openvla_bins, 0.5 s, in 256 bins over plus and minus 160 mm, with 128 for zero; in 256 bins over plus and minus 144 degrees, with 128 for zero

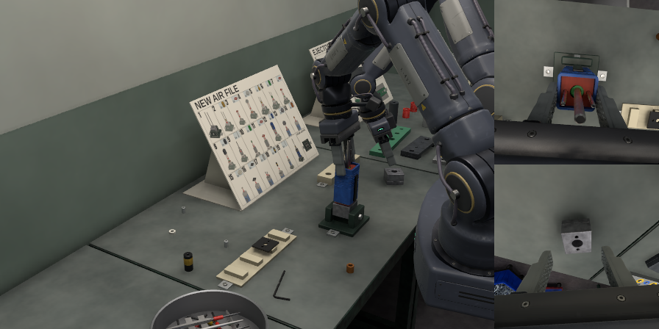R 383 -23 1615, 39 84 37, 0 -41 91, 61. L 229 4 1381, 19 94 29, -56 34 -76, 45. Base. Camera 721, -2 -91 -41

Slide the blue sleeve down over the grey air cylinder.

125 123 127 128 128 128 134 128 131 129 128 128 128 81 128 128 128
